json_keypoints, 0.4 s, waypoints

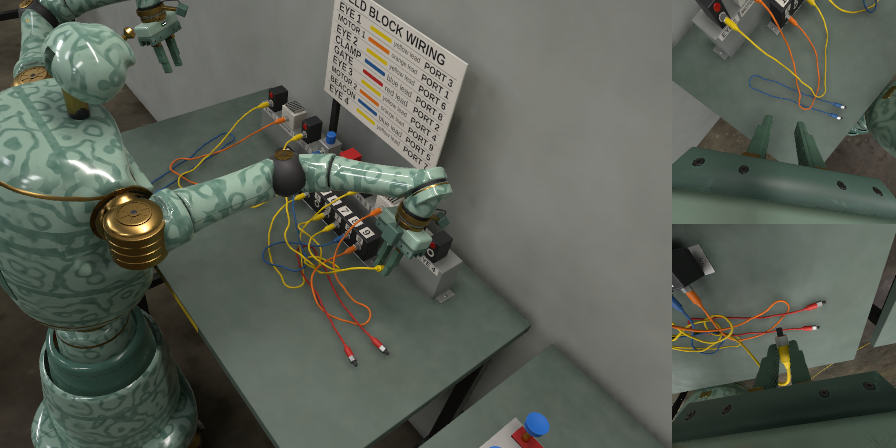R 508 -454 1022, -34 1 -94, -2 -100 -1, 15. L 412 312 1115, 16 -30 -94, -89 -45 -1, 32. Base. Camera -129 -950 1937, 49 50 -71, 79 -60 12
{"right": {"points": [549.6, -455.1, 1134.4, 508.7, -436.1, 1021.8, 508.2, -471.2, 1021.6]}, "left": {"points": [392.7, 347.9, 1227.6, 388.9, 299.9, 1114.7, 434.9, 323.3, 1115.0]}, "base": [0.0, 0.0, 0.000]}

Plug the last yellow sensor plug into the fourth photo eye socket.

{"right": {"points": [547.5, -455.9, 1119.9, 555.4, -446.3, 1000.2, 555.2, -466.3, 1000.2]}, "left": {"points": [391.9, 347.3, 1227.7, 388.8, 299.1, 1114.9, 434.5, 323.0, 1115.2]}, "base": [0.2, -0.1, 0.000]}
